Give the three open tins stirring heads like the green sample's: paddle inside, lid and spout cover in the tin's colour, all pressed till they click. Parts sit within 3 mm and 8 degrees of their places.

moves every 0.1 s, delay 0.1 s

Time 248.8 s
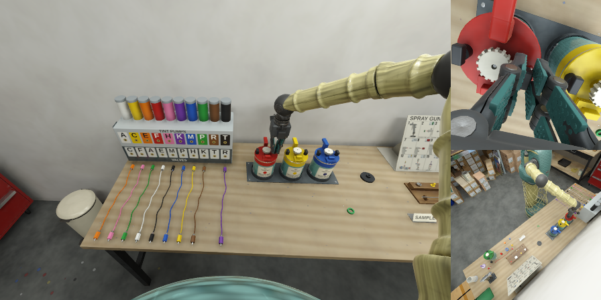C543 R558661425500600500600500496011e615538343

R502502502
hold
R502503501
R503503501
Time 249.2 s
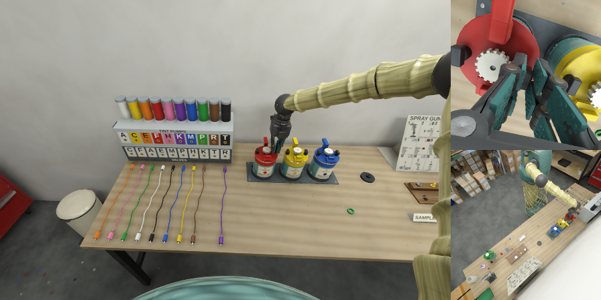C543 R559661426500600500600500496011e615538343

R503502500
hold
R503503500
R503503500
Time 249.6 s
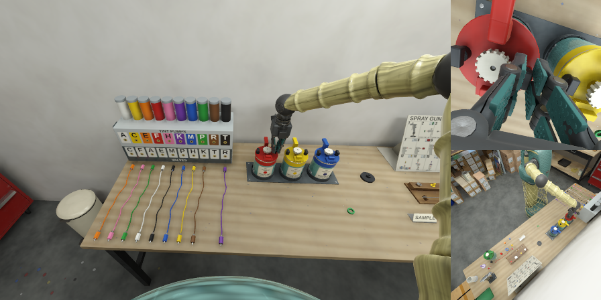C543 R559661426500600500600500496011e616538342

R503503499
R503503498
R503503498
R503503498
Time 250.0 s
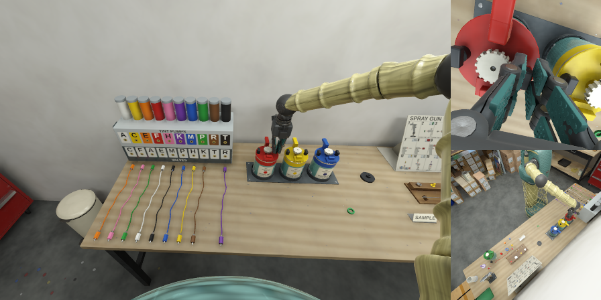C543 R560661426500600500600500496011e616538342

R502503498
R501503497
hold
R500503498
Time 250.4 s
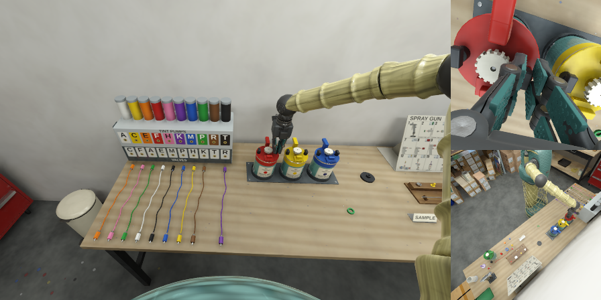C543 R560661425500600500600500496011e617537342

R500503498
R501503497
R500503497
hold
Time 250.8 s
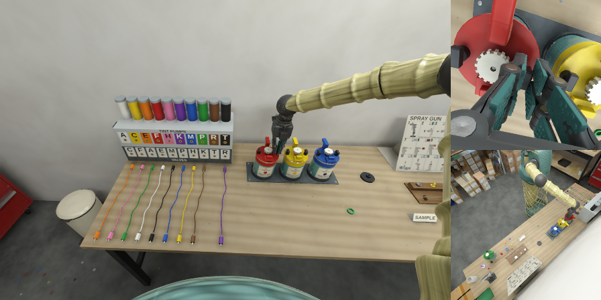C543 R560661424500600501600500496011e617537341

hold
R499503497
hold
R499503498
R498503498
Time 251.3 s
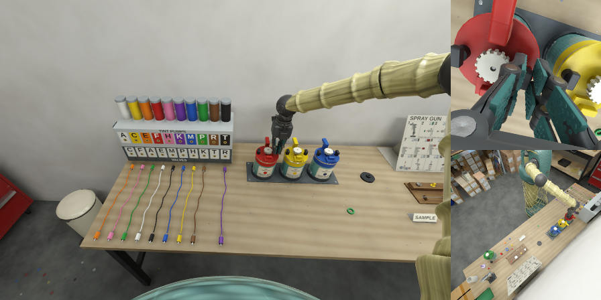C543 R560661424500600501600500496011e617536341

hold
R498503497
hold
R498503498
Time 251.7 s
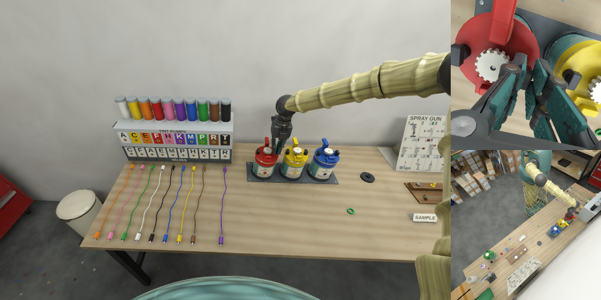C543 R559661424500600500600500496011e616536342

R499502501
R500502500
hold
R500503500
R500504500
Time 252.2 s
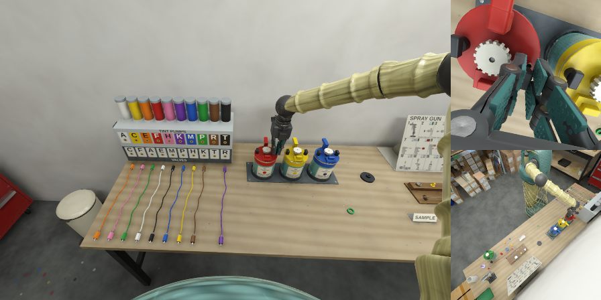C543 R559661423500600500600500496011e616536342

hold
R500505500
R500506500499500501500
hold
R500507499
R500508499
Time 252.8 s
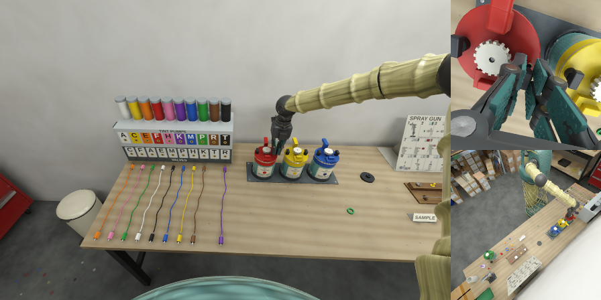C543 R559661424499600500600501496011e616537342

R500509499
R500510499
R500511499499500500500
R500512499
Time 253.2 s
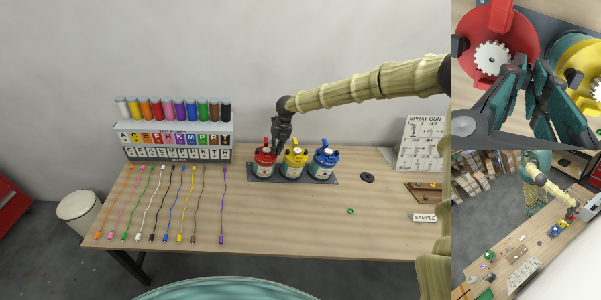C543 R559661424499600500600501496011e616537342

R501513499
R501514499
R501515499499500500500
R501516499
R501517499
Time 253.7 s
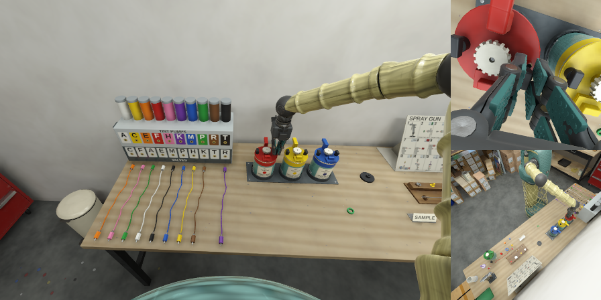C543 R559661424500600500600500495011e616537343

hold
R501518499
hold
R502514499
R502510499
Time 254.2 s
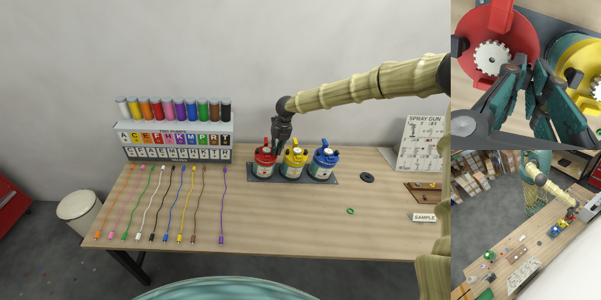C543 R560661424500600501600500495011e616536343

R501507499
R501506498
R501505499
R501504499
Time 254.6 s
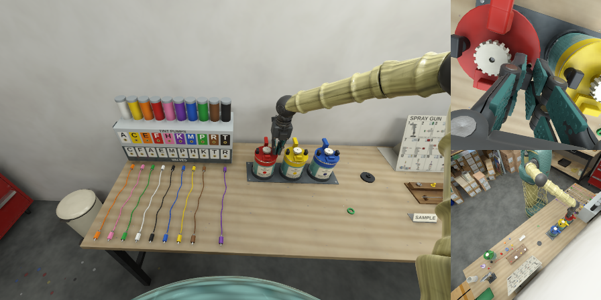C543 R560661423500600500600500495011e616536342

hold
hold
R501503499
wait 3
R501504498
hold
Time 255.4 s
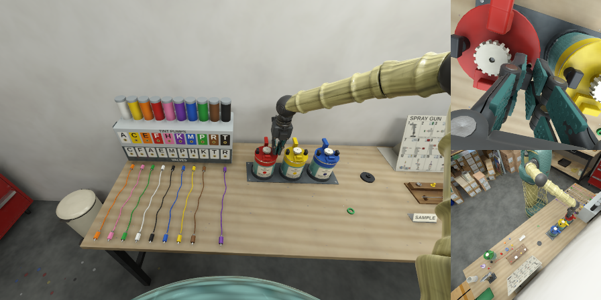C543 R560661423499600500600501495011e616536341

R500503499
hold
R499503500
R500504500
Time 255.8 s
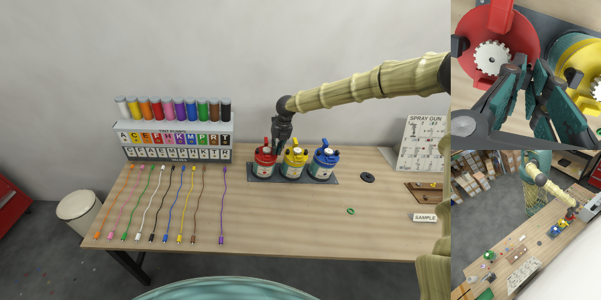C543 R559661423500600500600500495011e616536342

R501503500
R502503500
hold
R503503499
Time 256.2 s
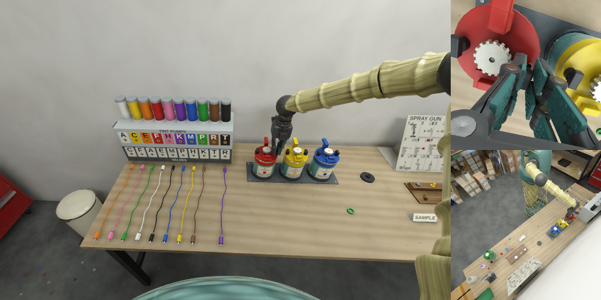C543 R560661423499600500600500496011e616536342

hold
hold
R501504498
R500503498
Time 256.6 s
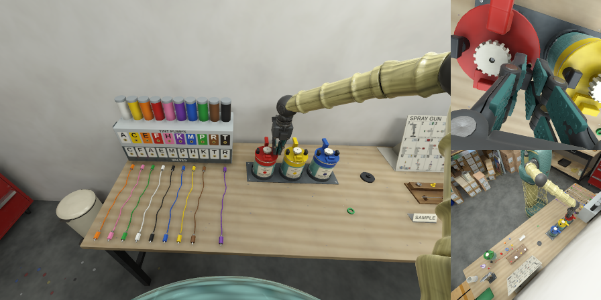C543 R560661423499600500600501496011e616536341

R500503498
R499503498
hold
R499504498
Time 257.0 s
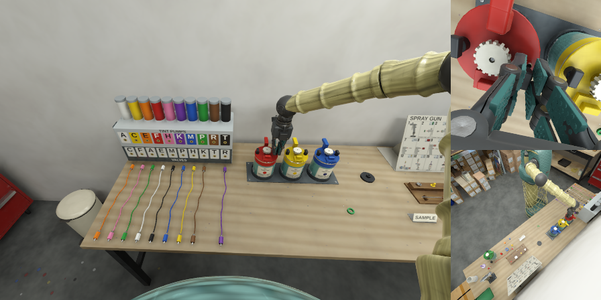C543 R559661423500600500600500495011e616535341

R499502500
hold
R500501500
R500503500
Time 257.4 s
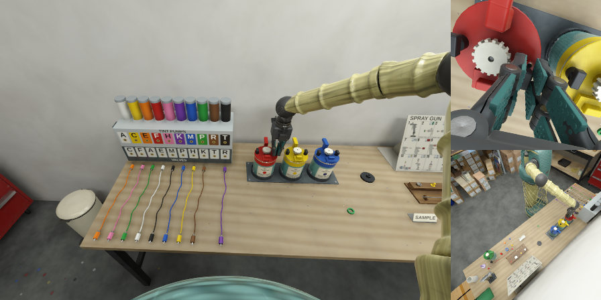C543 R559662422500600499600500495011e616536342

R500505500
R500506500
R500507500499500500500
R499508500
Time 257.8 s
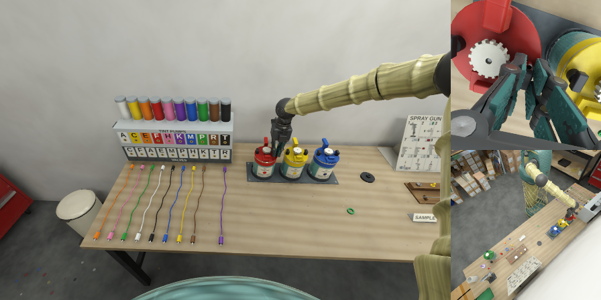C543 R560664423500600499600500496011e615537342

R499509499499500501500
hold
R500511499
hold
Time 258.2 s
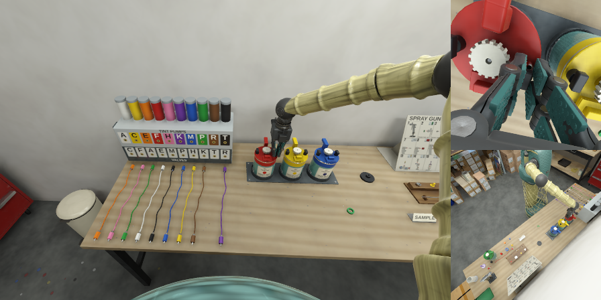C543 R560664423499600499600501496011e615537343

R500512499499500500500
R500513499
R500514499499500500500
R501515499
R501516499
R500502502500500500500
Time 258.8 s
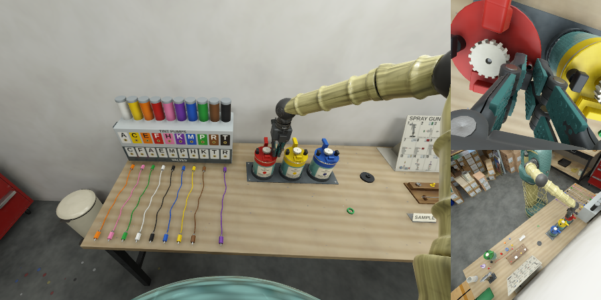C543 R560664423499600499600501496011e615537343

hold
hold
R499502500
hold
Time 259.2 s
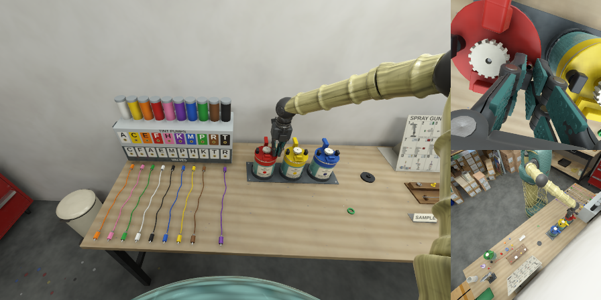C543 R560664423499600498600501496011e615537342

R500502501
R500505501
R500508501
R500511500
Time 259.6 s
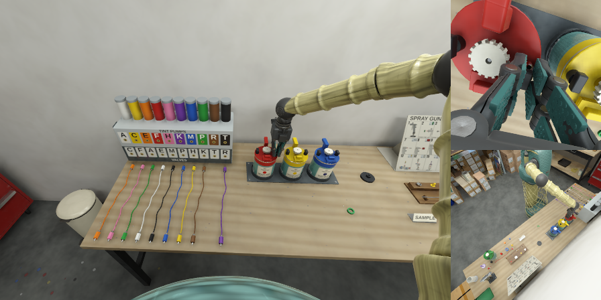C543 R560664423500600499600500496011e615537343

R500513501
R500516501
R500519501
R500521501
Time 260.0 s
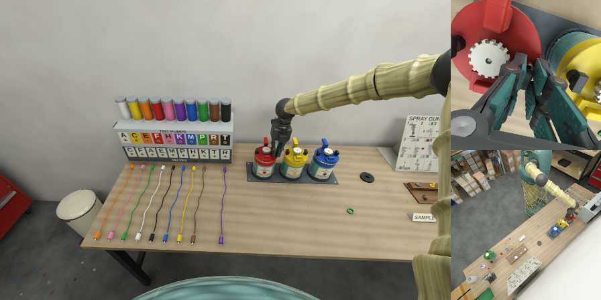C543 R560664424499600499600500496011e615537344

R500522500
hold
hold
R500516501
R500511501499500500500
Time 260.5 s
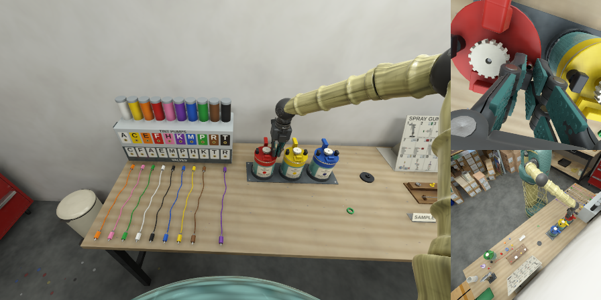C543 R560664424500600499600500496011e614537344

R500506500
R500501500
R500500501
hold
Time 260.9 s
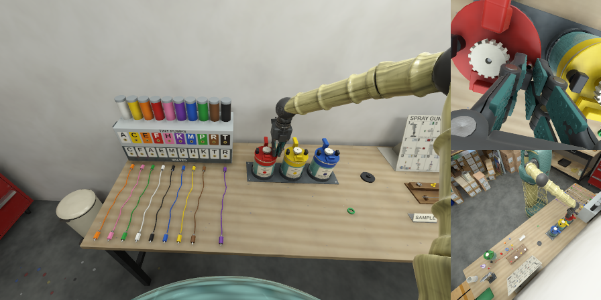C543 R560664423499600498600500496011e614536342

hold
R499494500
R500488500501500500500
R500485501e503493496
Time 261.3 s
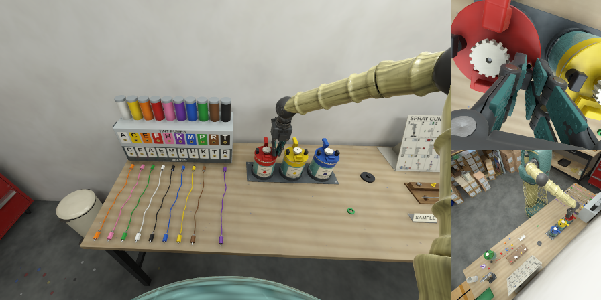C543 R560661423499600499600501496011e614534342

R499487503501500499500e502496497
R498493507e498500501
R498499510
R499501508
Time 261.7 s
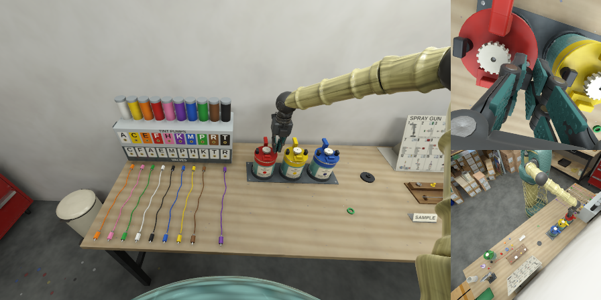C543 R559658426500600499600500496011e614534342

R500500503501500500500
hold
hold
hold
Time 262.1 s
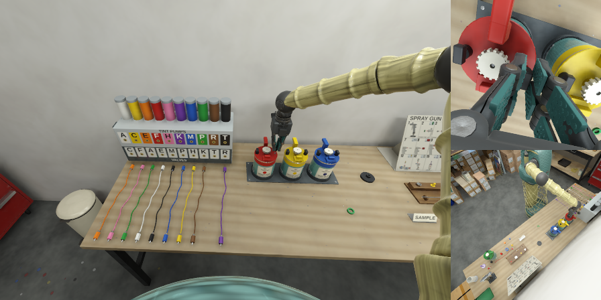C543 R559658426500600500600500496011e614534342

R500501500
R501502499500501500500
R501503499
R500504499
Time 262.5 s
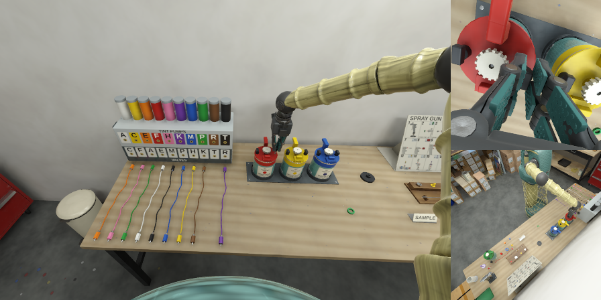C543 R560659426500600500600500495011e614534342

R499505500
R499506500
R500506499
R500506499
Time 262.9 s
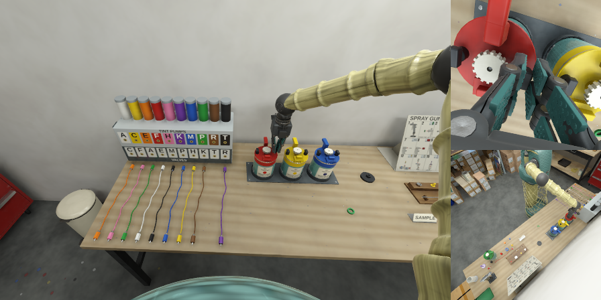C543 R560661426500600500600500495011e613535343

R499505499
R499506500
R499506500
R500505500
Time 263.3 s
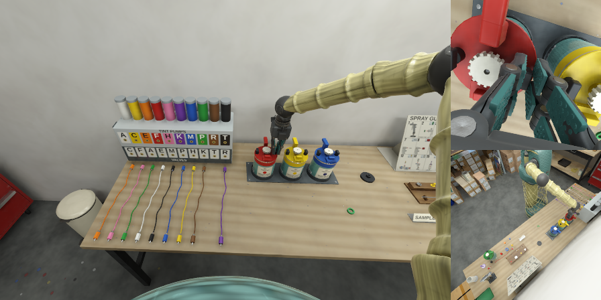C543 R560664426500600500600500495011e613536343

R500507500
R500509500
R500511500
R499513500
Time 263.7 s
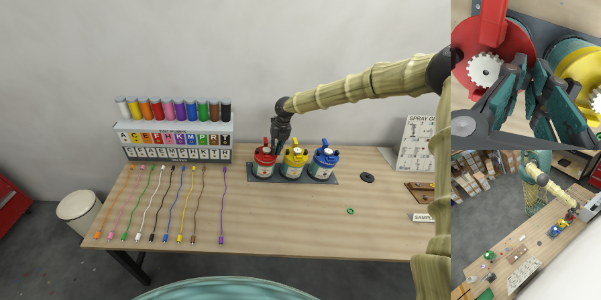C543 R560664427500600500600500495011e613537344

R499515500
R499518500
R500520500
R500502502
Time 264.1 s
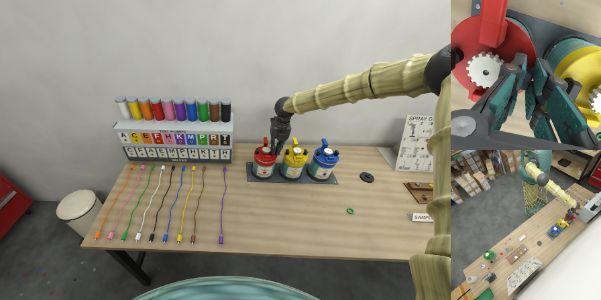C543 R560664427500600500600500495011e612537345

R499502501
hold
hold
hold
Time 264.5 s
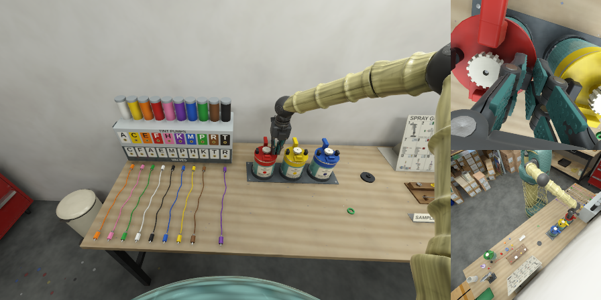C543 R560664426500600500600500495011e612536344

hold
R500500500500500500500
hold
hold
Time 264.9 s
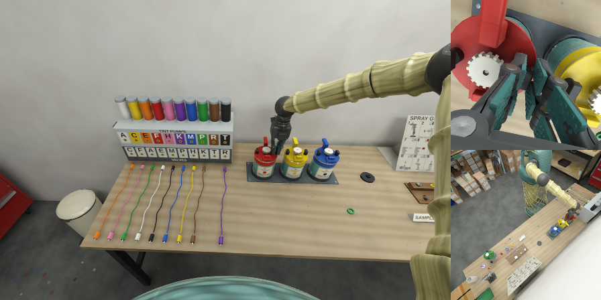C543 R560664426500600499600500495011e612536344

hold
hold
R499500500500500500510
R499500500500500500505
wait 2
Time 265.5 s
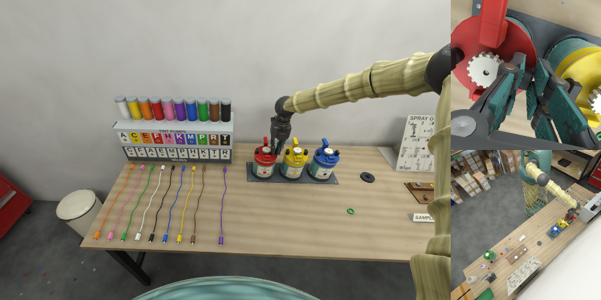C543 R560664426500600499600500495017e612536344

R500500500
hold
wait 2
R499489500501500500500
R499475499501500500540
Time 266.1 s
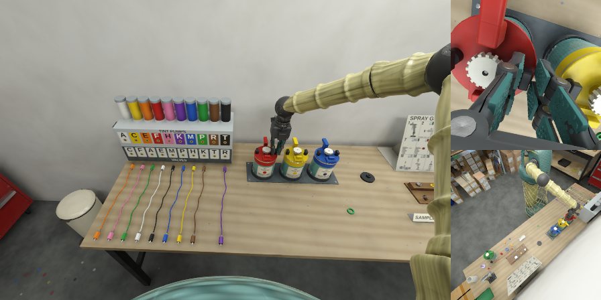C543 R560664426500600499600500495016e612536344

R500460498500500500540e507480487
R500450496500500500540e509477484
R500444495500500500540e509472481
R499442492500500500540e508470479
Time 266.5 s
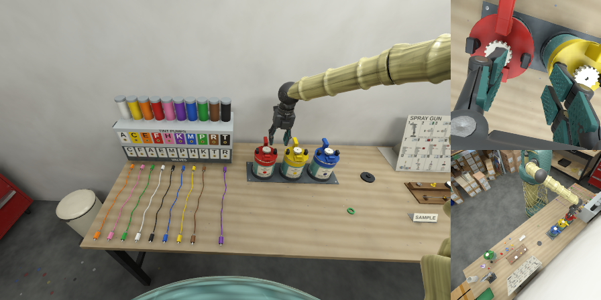C543 R560642425500600501600500495070e615525336

R499443485499500500540e509470477
R499446479499500500530e511471474
R498454472e513473472
R498466466e514477472
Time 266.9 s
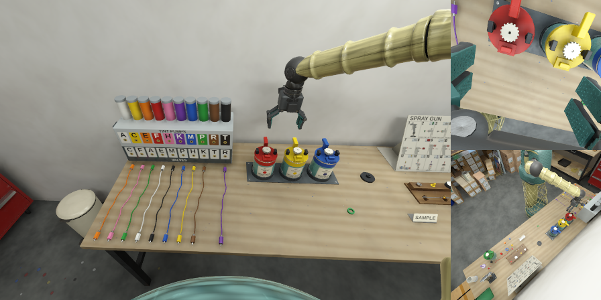C543 R560622418499600501600501495112e619515328

R499481469e512484478
R499493476e509490485
R499500487e504497494
Re501499498
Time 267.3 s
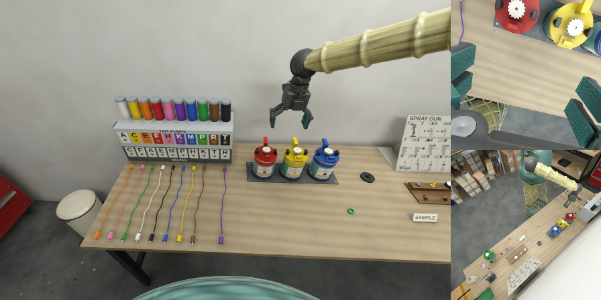C543 R559614406499600501600501495112e624507319

hold
hold
hold
hold
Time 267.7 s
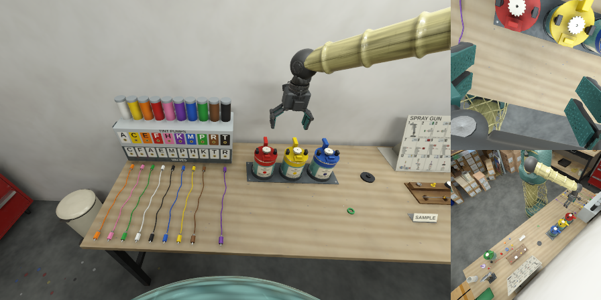C543 R559614406499600500600501495112e624507318

hold
R499500500
hold
hold
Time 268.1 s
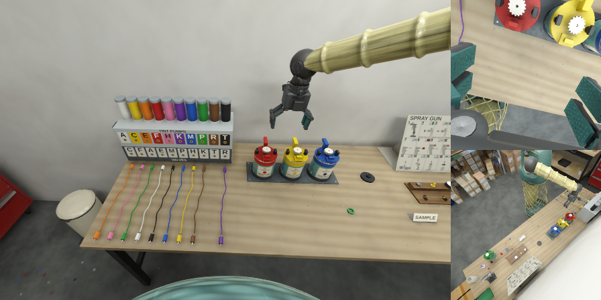C543 R559615406499600500600501495112e624507318

hold
hold
hold
hold
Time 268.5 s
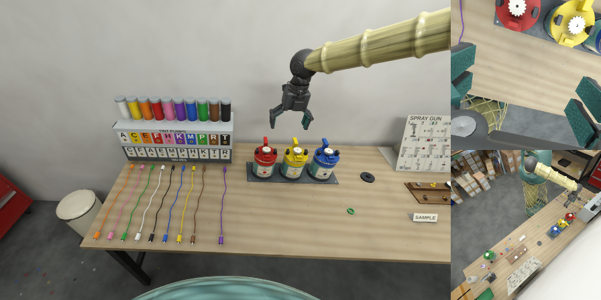C543 R559614406499600500600501495112e624507318

done
